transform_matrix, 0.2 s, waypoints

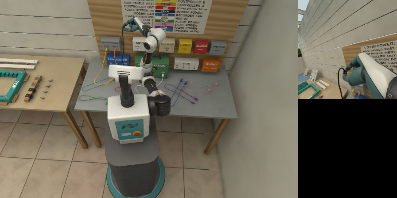R 466 -21 1462, 24 88 -41, 87 -1 48, 1, tips 15 35 124, 16 57 127, 7 45 64, -10 43 57, -22 41 52. Base. Camera -607 -25 2168, 60 -8 -80, -12 -99 1
matrix: -0.420 0.875 0.242 0.466 0.480 -0.013 0.877 -0.021 0.771 0.484 -0.414 1.462; gripper: 0.001; thumb: 0.015 0.035 0.124; index: 0.016 0.057 0.127; middle: 0.007 0.045 0.064; ring: -0.010 0.043 0.057; little: -0.022 0.041 0.052
base: 0.000 0.000 0.000

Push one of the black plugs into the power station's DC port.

matrix: -0.549 0.816 0.182 0.441 0.532 0.173 0.829 -0.023 0.645 0.552 -0.529 1.407; gripper: 0.000; thumb: 0.017 0.047 0.120; index: 0.018 0.044 0.122; middle: 0.007 0.045 0.063; ring: -0.010 0.043 0.056; little: -0.021 0.041 0.052
